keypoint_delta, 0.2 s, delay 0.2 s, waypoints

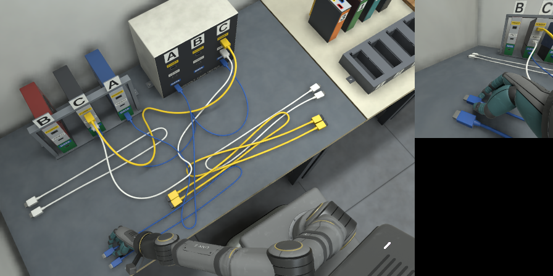R -264 1116 128, -54 77 -35, -55 0 84, 4, tips 13 27 104, 14 50 105, 5 37 56. Base. Camera 1127, 0 92 38, 100 0 0

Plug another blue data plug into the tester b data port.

R501500500496499504502499497t501513496i502486495m500500499 B500500500
